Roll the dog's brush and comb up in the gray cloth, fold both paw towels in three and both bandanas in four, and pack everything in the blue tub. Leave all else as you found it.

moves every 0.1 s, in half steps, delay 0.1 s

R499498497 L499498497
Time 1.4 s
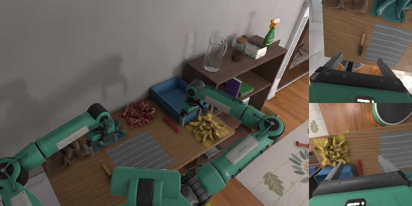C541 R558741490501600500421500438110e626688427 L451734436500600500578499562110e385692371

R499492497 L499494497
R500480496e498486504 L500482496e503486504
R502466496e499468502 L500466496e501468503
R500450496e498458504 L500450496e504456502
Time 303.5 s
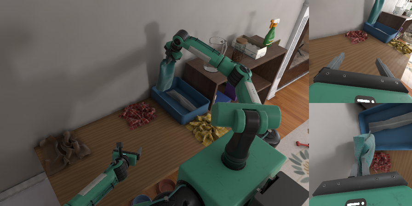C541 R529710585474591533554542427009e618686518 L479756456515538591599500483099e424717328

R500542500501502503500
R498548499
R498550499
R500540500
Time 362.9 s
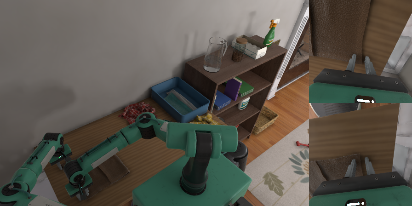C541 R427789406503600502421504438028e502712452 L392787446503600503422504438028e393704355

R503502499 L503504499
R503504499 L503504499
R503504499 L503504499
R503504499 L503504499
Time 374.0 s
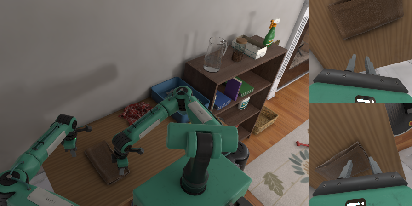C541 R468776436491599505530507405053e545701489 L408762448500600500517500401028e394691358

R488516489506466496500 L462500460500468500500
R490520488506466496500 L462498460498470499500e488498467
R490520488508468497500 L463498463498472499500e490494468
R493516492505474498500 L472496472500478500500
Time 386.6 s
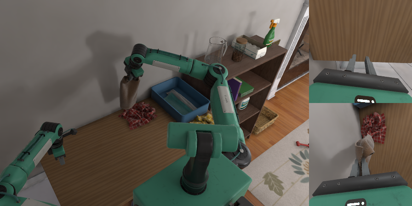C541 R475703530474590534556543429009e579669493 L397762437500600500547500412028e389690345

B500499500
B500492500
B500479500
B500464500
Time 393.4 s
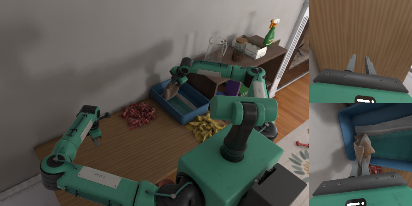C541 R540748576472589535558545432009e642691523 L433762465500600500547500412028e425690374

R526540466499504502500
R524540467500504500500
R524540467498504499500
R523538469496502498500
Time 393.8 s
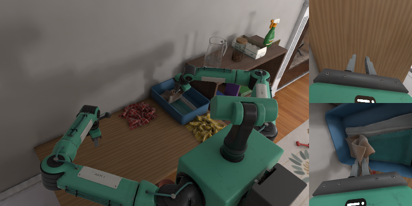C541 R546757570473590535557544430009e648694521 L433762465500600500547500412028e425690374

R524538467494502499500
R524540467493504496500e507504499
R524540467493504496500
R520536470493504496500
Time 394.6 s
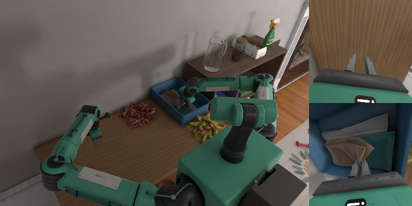C541 R555773557479594527556535425009e654698519 L433762465500600500547500412028e425691374

R513524480492500494500
R508516484494500495500
R505510489495500497500
R503504495496500498500
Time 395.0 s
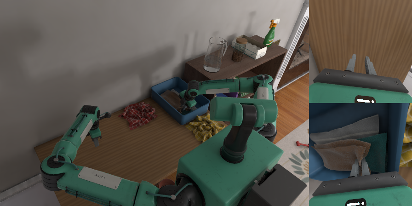C541 R558779554482596523557529423009e654700519 L433762466500600500547500412028e425691374

hold
hold
hold
hold
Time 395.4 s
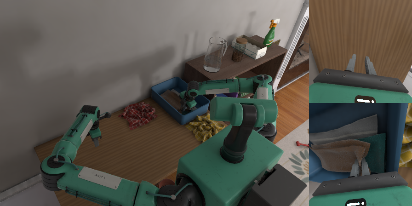C541 R558780553483596521557527423009e654700519 L433762466500600500547500412028e425691374

hold
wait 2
R503496495499502497500
R504498493497502496500
R503498490495500497500
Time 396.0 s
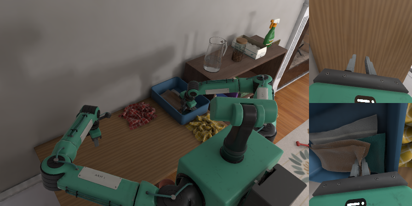C541 R558780553484596521557527422009e654700519 L433762466500600500547500412028e425691374

R505498491495500497500
R505498491496500495500
R505498491496500495500
hold
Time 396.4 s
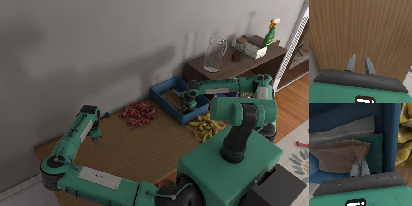C541 R559780552486597519558523422008e653700519 L433762466500600500547500412028e425691374

hold
hold
R500498496500500500518
hold
hold
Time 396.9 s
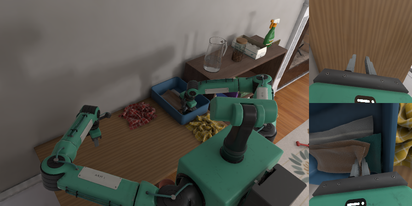C541 R559780551487598518558522422008e653700519 L433762466500600500547500412028e425691374

hold
hold
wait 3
R504496497
R505492494498500499500
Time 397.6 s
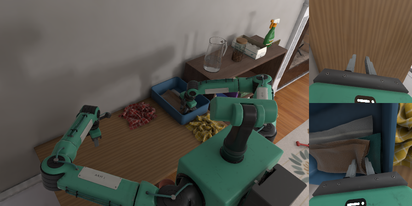C541 R559780551487598518558522422026e653700519 L433762465500600500547500412028e425691374

R508486488496500498500
R509482487496500498500
R511476488496500498500
R507472490495500497500
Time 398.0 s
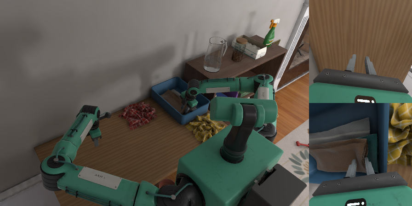C541 R561777549488598515558520421026e654699519 L433762465500600500547500412028e425691374

R504466493496500495500
R501462494497500496504
R500456496497500496500e495482504
R502454496496502498500e492482503
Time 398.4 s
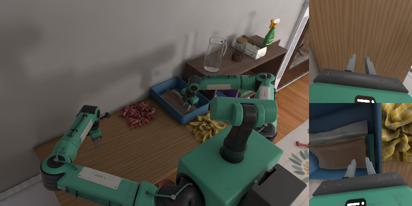C541 R561770548490599513559516421030e655697519 L433762466500600500547500412028e425691374

R496454498495500497500e487480504
R490458502496500495500
R478460509496500495500
R467460517494500495500
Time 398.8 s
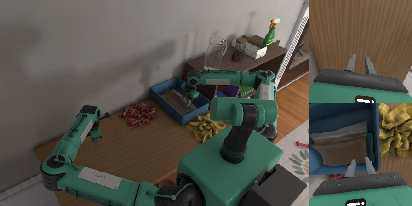C541 R560761549493599509559512420030e654693519 L433762465500600500547500412028e425691374

R458462521494500495500
R451464525496500495500
R460472520496500498500
R474482511496500498500
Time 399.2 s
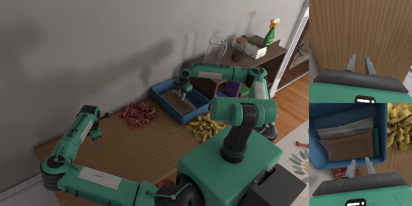C541 R551754554496600505559507419030e643690522 L433762466500600500547500412028e425691374

R489490503
hold
hold
hold
R491498495 L512498508
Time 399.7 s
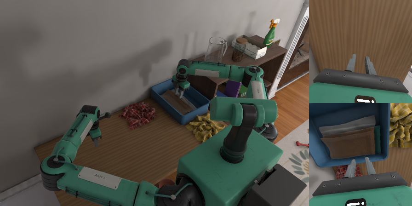C541 R548752555497600504559505419030e638690523 L433762465500600500547500412028e425691374

R484498492 L525498522500498500500
R472500488 L542500537500496500500
R465500484500498500500 L551502549500494500500e523498561
R460500482 L556502553500494500500
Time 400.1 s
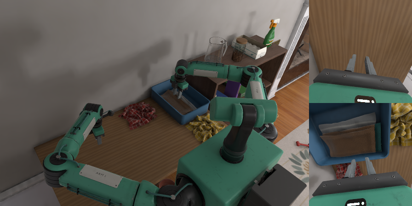C541 R545752554497600504559505419030e635690524 L437762470500600500548500412028e426691379

R461500480 L556500553502494501500
R463502481500498500500 L555502551502494501500
R464502483500498500496 L553502550500494500500
R464502483e453498505 L552502552500494500500
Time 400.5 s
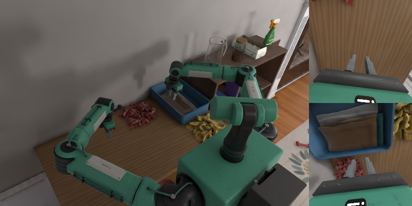C541 R537753550497600504560505420030e628690525 L449763482500600500552500415028e432691392

R464502486499500497500 L554502552502494501500
R463504485498498499500 L554502552502494501500e542504562
R461510484498498499500 L555504555500494500500e548508565
R463512485 L556506558500494500500e551512562
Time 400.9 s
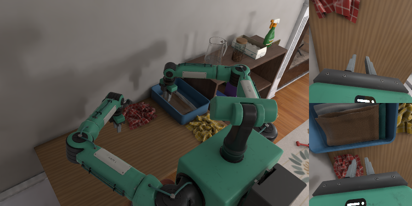C541 R529754548498600503561503421026e620690525 L460764494500600500556500417028e439692404

R463512485 L557508556e554514561
R466520487498498499500 L552512552502496501500e554518557
R467518490498498499500 L547508549503494499500e550512551
R473522491 L538512540501494498500e547516540
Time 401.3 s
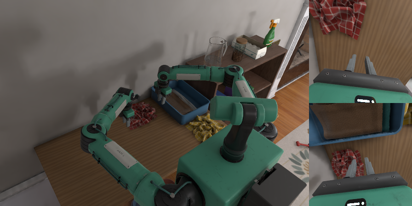C541 R521757545498600502562502421026e612691525 L471766507500600500559500419028e449695417

R478522491499500497500 L531510532500494500500
R483528494 L522512523
R488534496 L515514514
R492542498 L511518510
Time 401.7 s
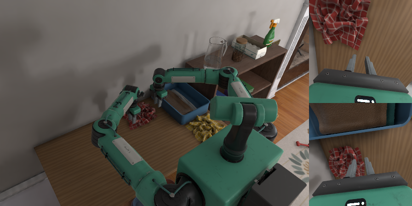C541 R516762544500600501562500421026e606694524 L477768514500600499562499422028e458697425

R493542496 L507518508502500501497
R497536496 L503516504
R498522499 L503510499
R499508497
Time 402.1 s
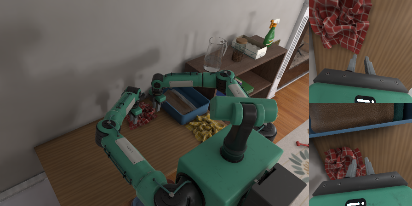C541 R515772544500600500562500421026e604699524 L479773517500600500562500422025e460700427

hold
R500498496
hold
hold
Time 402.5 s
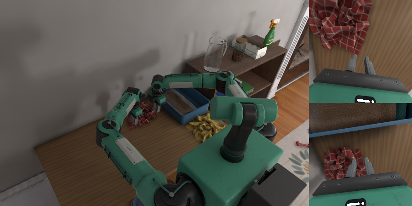C541 R515774544500600501562501421026e604699524 L479774517500600500562500422025e461700427

L499498497
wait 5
L498500495
hold
hold
hold
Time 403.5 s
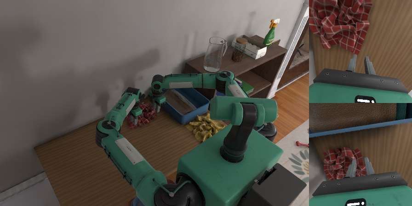C541 R515774544500600501562501421026e604699524 L479774516500600500562500422025e460700427

R500508500 L498506499
R502520501e492510498 L495516502
R503534504e490514497 L494528504
R502540505499498502500e490524497 L494536504501500498500
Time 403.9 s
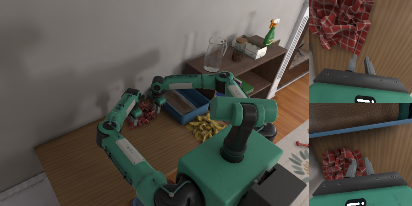C541 R515777544500600501562500421026e604700524 L478776517500600500562500422025e461702427

R501542503e488524496 L495538502
R500538500500500500500 L496536498
R501530498 L499528497
R502526496 L499524497
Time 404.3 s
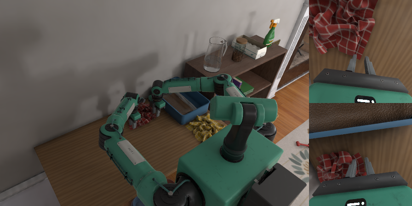C541 R515785546500600500562500422026e602704524 L478785518500600500562500422025e463706428

R501516498 L501516498
R498506499 L502510496
R499502497
hold
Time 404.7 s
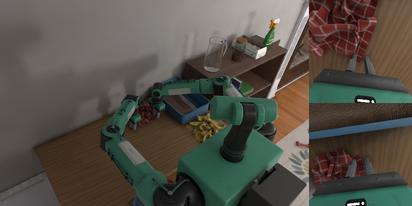C541 R515789546500600500562500422026e602707523 L478788518500600500562500422025e464709428

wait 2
L499498497
R501500498 L499502497
R501504498 L500504496
R499504497 L500504496
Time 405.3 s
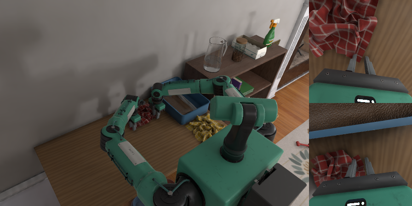C541 R515789546500600500562500422026e602707523 L478788518500600500562500422025e464710428

R500504496 L499504497
R500504496 L499504497
R499506497 L500506496
hold
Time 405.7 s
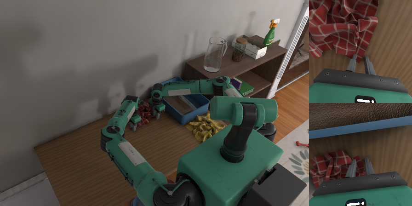C541 R515790545499600500562501422027e602707523 L478789518500600500562500422025e464710428

R499506497498500499496 L499504497500500500497
R498506499 L498506499
R497504501498500499496 L498506499498500499496
L497504501
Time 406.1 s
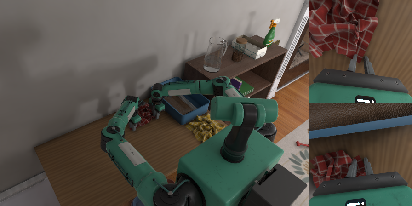C541 R515790546499600500562501422022e601708523 L477789518500600501562501422022e464710428

R497506501501500498494 L497506501498500499494
R497506501 L497506501
R497504501500500500497 L496504498498500499497
R498504504 L496504500
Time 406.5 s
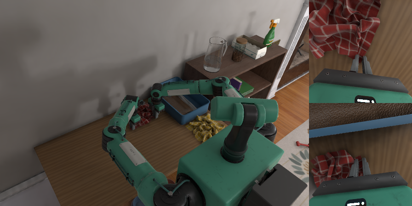C541 R514790546500600501562501422013e600708523 L477789519500600501562500422012e465711429

R498504504498500499497 L497506501500500500497
R497504501 L497506501
R497504501 L498506499
L497504501
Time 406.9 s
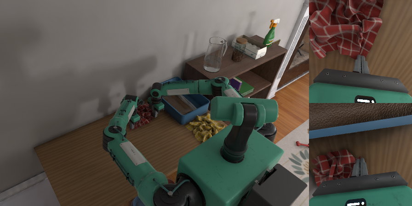C541 R514790547499600500562500422002e599708523 L476789520500600501562501422001e466711429

hold
R500504500 L499506497
hold
hold
hold
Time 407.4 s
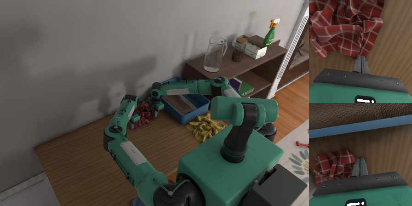C541 R513790548499600500562500422002e599708522 L476789520500600501562501422001e467711430

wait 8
L499498497
L502496496500500500507
L503494495
L505492491499500502517
L505492487
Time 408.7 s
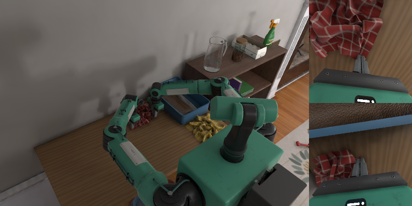C541 R513790548499600500562500422002e599708522 L476789520500600501562501421001e466711429

L509496482500500500525
L506500483
L504504488
L503504495
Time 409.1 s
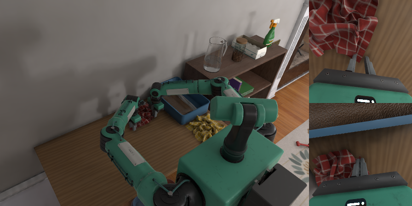C541 R513790548499600500562500422002e599708522 L478788517499600500562501422026e463710428

L502504496
hold
hold
hold
